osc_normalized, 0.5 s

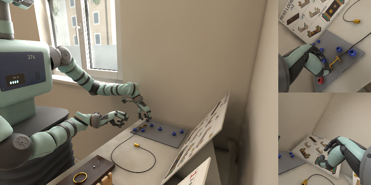R 447 135 922, 78 33 -53, 60 -15 79, 8, tips 14 25 90, 15 54 91, 5 36 62. L 489 334 843, 0 0 -100, -94 33 0, 8, tips 15 -25 90, 15 -54 91, 6 -36 62. Base. Camera 658 -462 1242, -24 93 -27, 97 24 0

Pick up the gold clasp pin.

[0.000, 0.000, 0.000, 0.000, 0.000, 0.000, 0.75, 0.000, 0.000, 0.000, 0.000, 0.000, 0.000, 0.000, 0.000, 0.000, -0.010, -0.004, -0.118, -0.001, 0.004, -0.005, 1.00, 0.004, -0.038, -0.010, 0.004, 0.033, -0.010, 0.000, -0.003, -0.006, 0.000, 0.000, 0.000]
